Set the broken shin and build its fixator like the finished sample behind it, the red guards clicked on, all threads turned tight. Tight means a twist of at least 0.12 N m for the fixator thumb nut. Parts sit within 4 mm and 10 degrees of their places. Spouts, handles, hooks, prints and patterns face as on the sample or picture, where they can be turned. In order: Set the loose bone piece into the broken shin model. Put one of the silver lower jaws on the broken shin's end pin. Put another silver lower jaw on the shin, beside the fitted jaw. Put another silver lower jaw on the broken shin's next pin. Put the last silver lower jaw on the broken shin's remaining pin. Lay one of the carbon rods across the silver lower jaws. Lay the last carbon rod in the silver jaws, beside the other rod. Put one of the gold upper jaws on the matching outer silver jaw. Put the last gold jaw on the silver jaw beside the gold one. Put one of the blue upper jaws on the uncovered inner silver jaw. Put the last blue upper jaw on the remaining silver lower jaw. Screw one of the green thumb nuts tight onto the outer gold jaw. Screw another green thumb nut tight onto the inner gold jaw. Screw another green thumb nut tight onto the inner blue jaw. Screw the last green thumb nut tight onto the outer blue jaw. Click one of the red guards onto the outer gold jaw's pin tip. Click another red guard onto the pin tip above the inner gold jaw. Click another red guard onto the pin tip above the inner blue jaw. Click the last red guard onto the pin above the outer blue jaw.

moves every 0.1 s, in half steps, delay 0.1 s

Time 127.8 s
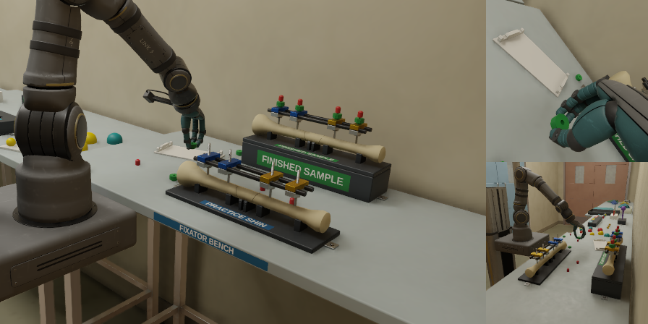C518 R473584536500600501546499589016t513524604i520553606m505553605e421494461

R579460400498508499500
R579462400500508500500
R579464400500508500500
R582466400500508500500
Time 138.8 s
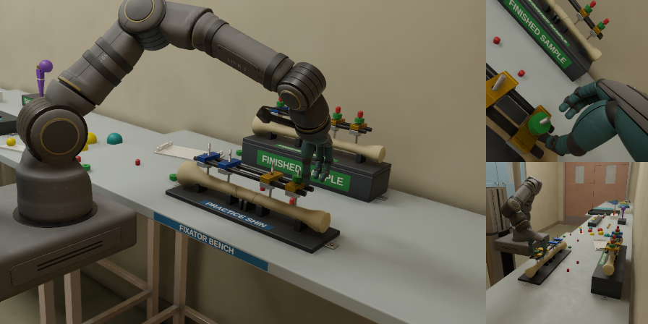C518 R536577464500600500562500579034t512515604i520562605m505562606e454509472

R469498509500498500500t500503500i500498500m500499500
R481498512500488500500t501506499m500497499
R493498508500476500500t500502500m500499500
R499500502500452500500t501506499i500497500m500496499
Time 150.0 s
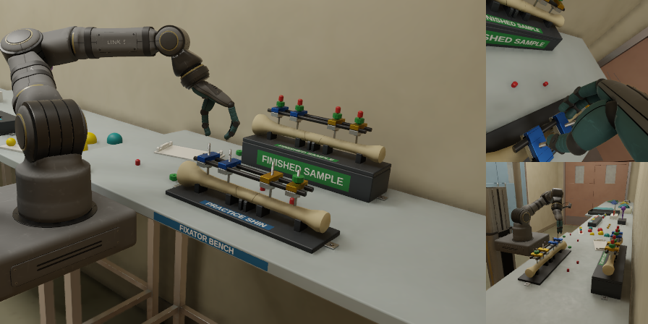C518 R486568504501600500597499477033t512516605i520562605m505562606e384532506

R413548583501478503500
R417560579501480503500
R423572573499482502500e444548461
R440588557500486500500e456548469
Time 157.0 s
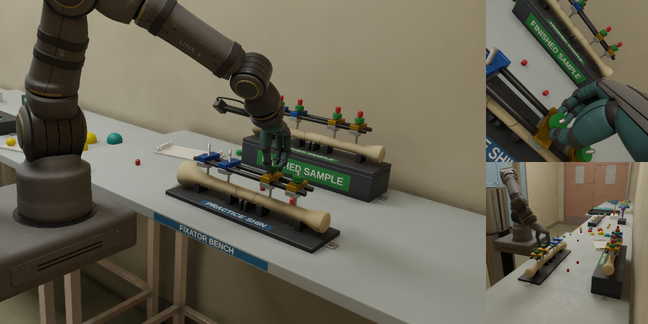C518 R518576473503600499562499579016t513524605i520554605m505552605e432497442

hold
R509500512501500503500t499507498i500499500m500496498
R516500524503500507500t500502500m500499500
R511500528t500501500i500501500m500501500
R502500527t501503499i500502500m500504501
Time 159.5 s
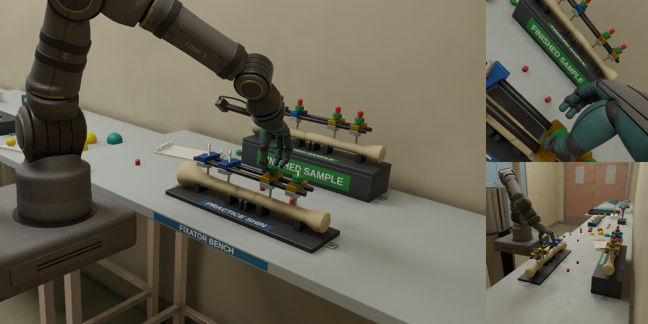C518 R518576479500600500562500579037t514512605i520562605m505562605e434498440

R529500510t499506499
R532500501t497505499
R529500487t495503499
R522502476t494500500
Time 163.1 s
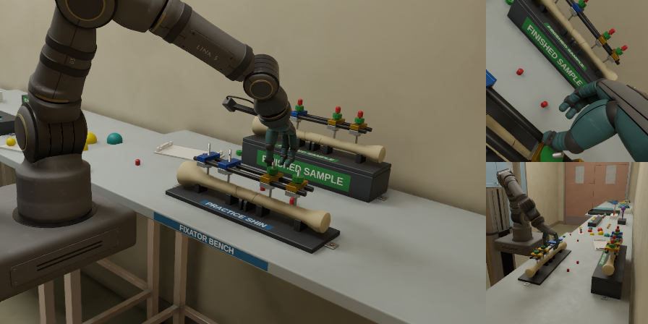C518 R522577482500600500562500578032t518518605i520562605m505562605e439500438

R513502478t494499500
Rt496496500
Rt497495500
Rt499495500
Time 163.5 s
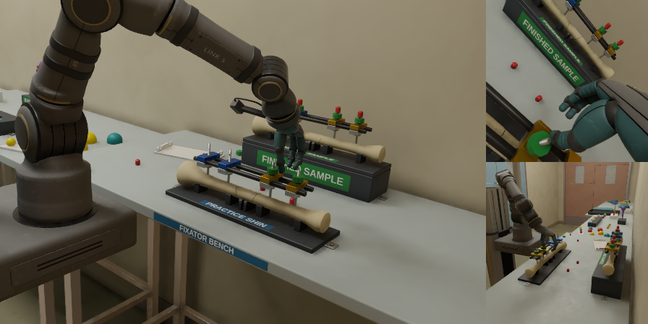C518 R525577478500600500562500578028t511521604i520562605m505562605e441501437

Rt500496500
R502500501t501496500
R509500496
R514500488t502497500
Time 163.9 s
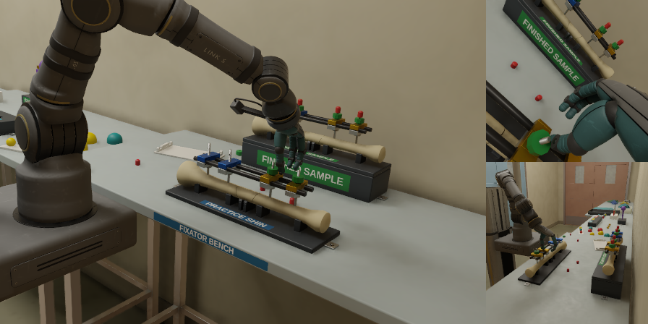C518 R525577478500600500562500579032t510517604i520562605m505562605e441501437

R506500475
R487500467t501501500
R469498470
R458498481
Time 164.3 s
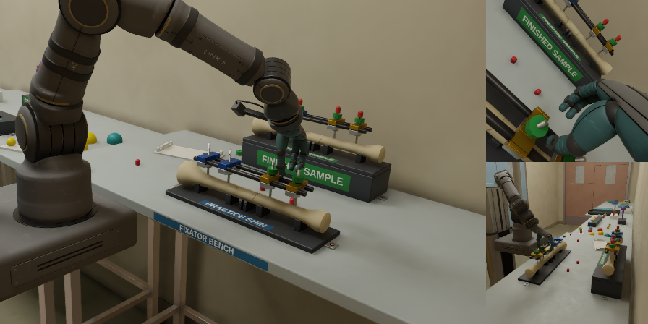C518 R525577474500600500562500578034t512515604i520562605m505562605e441501435

R459500498
R468502511499498502500t501502500i500498500m500498500
R483500513499488502500t501504500i500499500m500499500
R493500508499476502500t501512498i499495500m500495499e512508488
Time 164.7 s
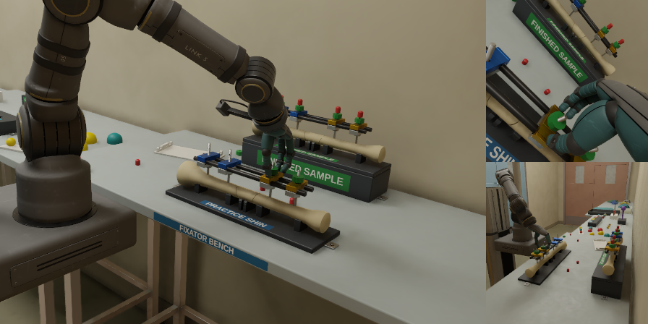C518 R518577473500600500561500579032t513517604i520562605m505561605e434499436

R499498502500452500500t500502500i500500501m500499500e532524466
R500500500502430501500t501509498i500495499m500495499
R502500501502416501500t499495501i500501500m500502501
R503500499500416500500t499496501i500498500m500499501e568554461
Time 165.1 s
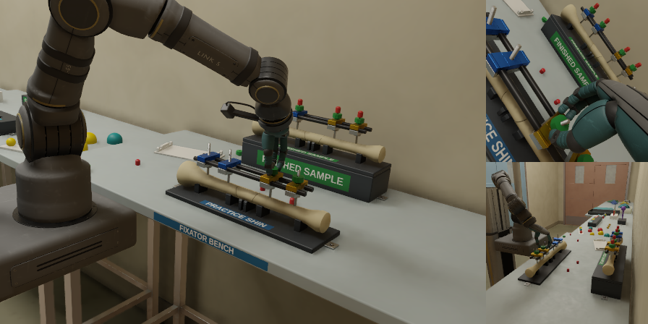C518 R517577473500600500533500595022t514523604i520558605m505558604e439502431

R502500501500432500500t499496501i500497501m500497501
R502500501500454500500
R499500502500476500500i500495500m500495500
Ri500494500m500495500
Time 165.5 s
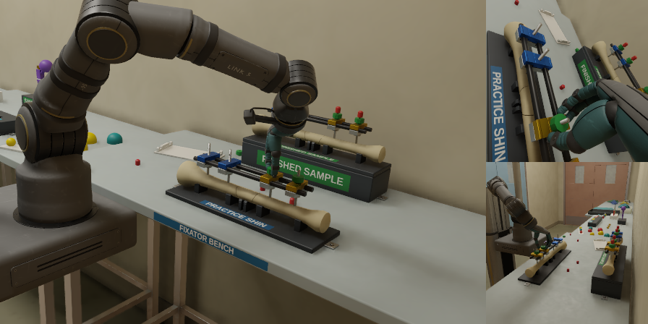C518 R518577473500600500494500600024t513519605i520555606m505555605e449510426

Ri500494500m500495500
R502500501t500505499i500498499m500499499
Rt501513497i499495497m500496497
Rt502522493i498491496m500492495
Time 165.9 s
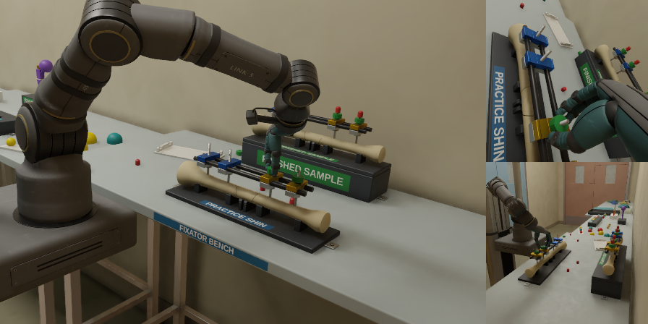C518 R518577474500600500491500600019t513521604i520552606m505553605e450511426

Rt502525491i498487495m500488494
Rt502523492
Rt502523491i498487495
Rm498488495
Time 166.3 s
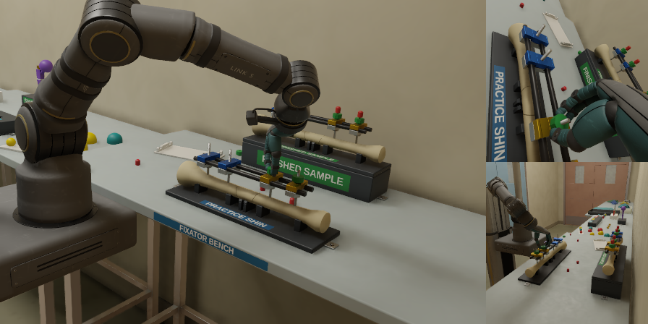C518 R518577474500600500492500600015t513524604i521551605m506552604e450511426

hold
R500498500500508500500
R502498501500524500500
R501498503500552500500
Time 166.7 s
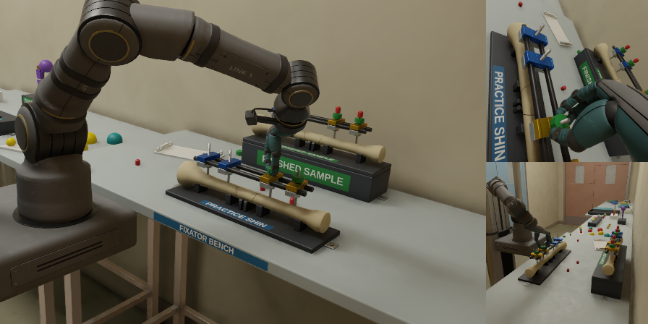C518 R518577474500600500494500600014t513525604i521552605m504551604e450511426

R501498503500584500500e433442537
R501498503500610500500
R501498503499622502500
R500500500500620500500
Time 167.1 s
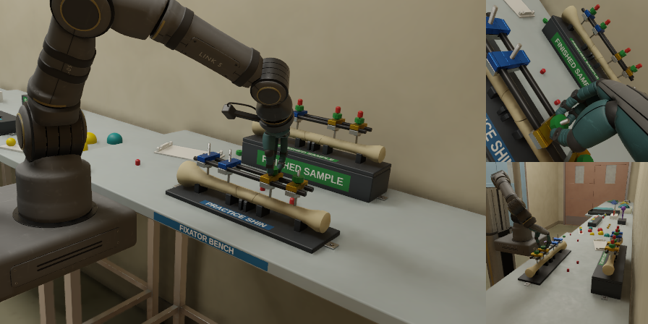C518 R518577474500600500547500588014t512525604i521551605m504551604e440502431

R502500501500612500500
R500500500500602500500
R500500500500588500500t504520492i497489496m501490495
R500500500500576500500t504515495i498492497m501492496
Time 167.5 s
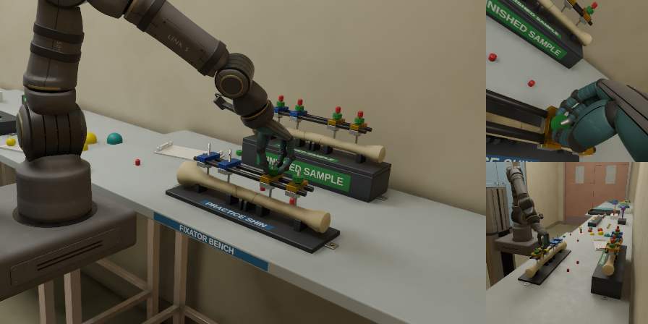C518 R518577474500600500592500538013t510525603i521551605m504551605e427494450

R500500500500570500500
R500500500500570500500t506518495i498490497m500489496
R500500500499576502500t507520493i497489496m500488495
R500498500500582500500t508522492i497488496m500486494
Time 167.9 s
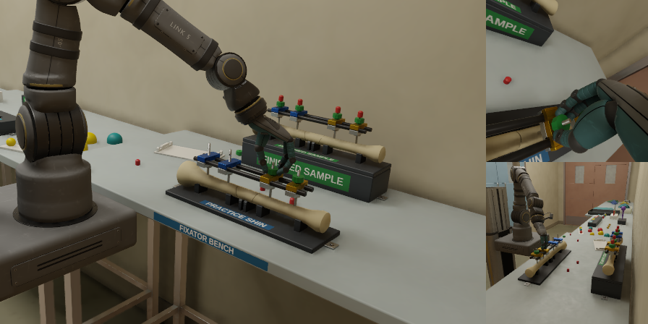C518 R517577474500600500600500495014t509526603i521551605m505553605e424494456

R503498499498588499500i497487495e551512470
R501498498498600499500t509522491m499485493
R501500498500608500500t511522491
R501500498500594500500
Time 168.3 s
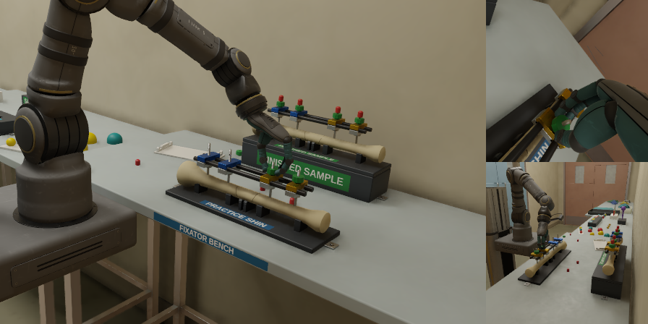C518 R518577474500600500581500442013t507526603i521550605m506553605e432496451

R499498497497568501500
R498498499497536501500t514522491
Rt516523491
R497498498
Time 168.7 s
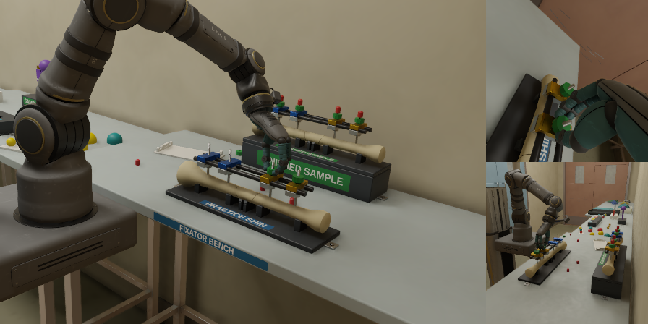C518 R518577474501600500554499416012t505526603i521549604m506553605e444500449

hold
Rt518523490
hold
hold
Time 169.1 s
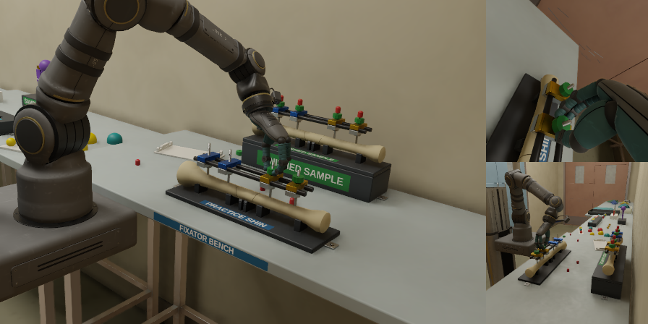C518 R518577474501600499554499416012t506526603i521549605m506553605e445500449

R498500499t513517494i497492497m499489495
Rt504505499i499498499m500497499
Rt500499500i500501500m500501500
Rt500499500i500501500m500501500
Rt501498500i500502500m500501500
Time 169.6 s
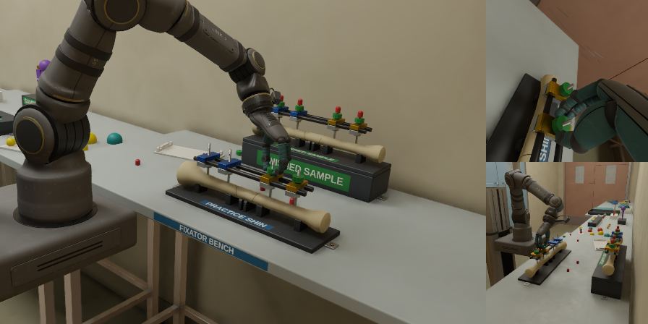C518 R518577474501600499554499416015t505525603i522550605m506555606e445501449

R497496498t501498500i500502500m500502500
R497482498t503494500i500508500m500506499
R498470499t505493501i499510500
R500474500t505495501i498509500
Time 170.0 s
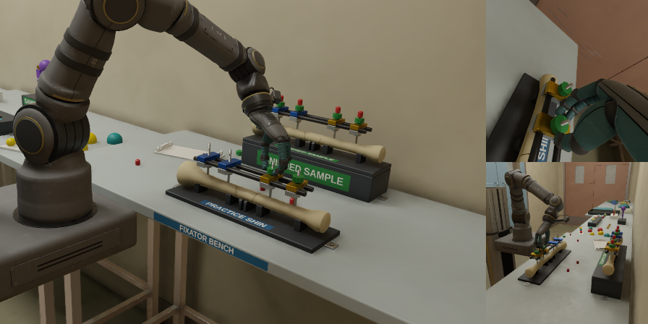C518 R518576474500600500553499415021t506522603i522554605m506558605e444500449

Rt504498501i499504500e509504482
Re520514467
R502496501t502499500e524518461
R492476514500494500500t501499500e499504478
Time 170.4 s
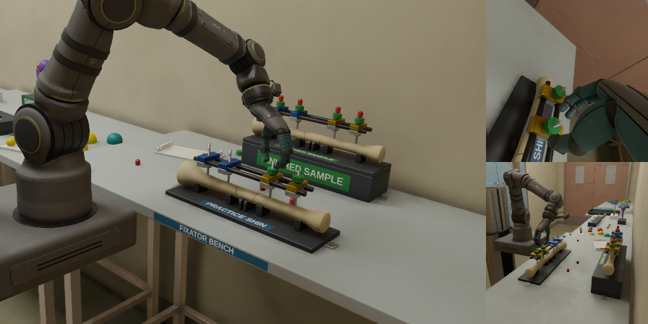C518 R517573474500600500553500415032t511517604i521562605m506562605e444501447

R477450530500486500500i499500500
R454446554500474500500
R437456569500464500500
R426478579500458500500e428472522
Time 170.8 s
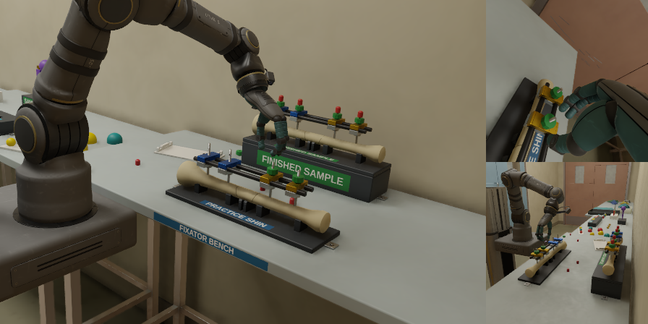C518 R514566478500600500559500420033t512517604i520562605m506562605e441499445

R422492579501456503500e446484505
R418502577501456503500e476496478
R416504573502456501500e497504463
R414506572500456500500e509508461
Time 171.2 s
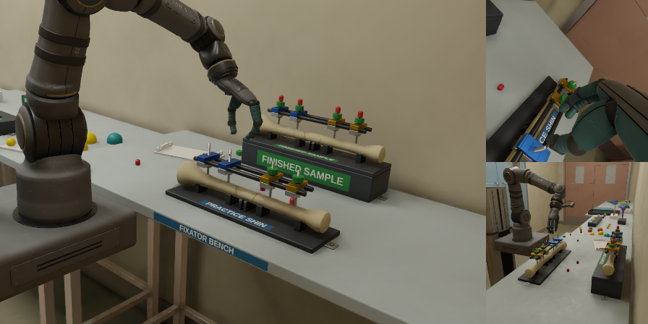C518 R499563492500600500579500438033t512516604i520562605m506562605e431496447

R412510568500456500500e511508470
R411514566500456500500e512508479
R408518564501456503500e511506486
R405520560501456503500e511504493
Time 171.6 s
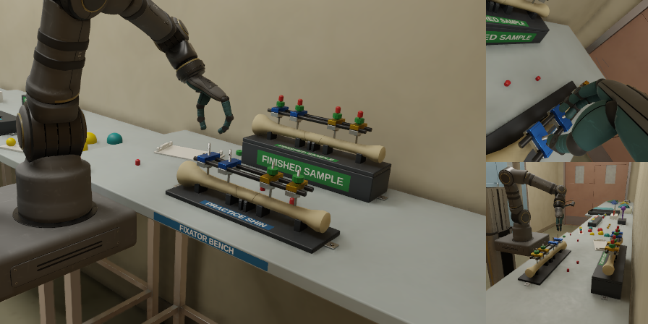C518 R483565505501600500593499463033t512516604i520562605m506562605e432497441

R403522556501456503500e509502501
R402524553502458501500e508500507
R399526551502458501500e503500514
R397528547499456502500e500498519
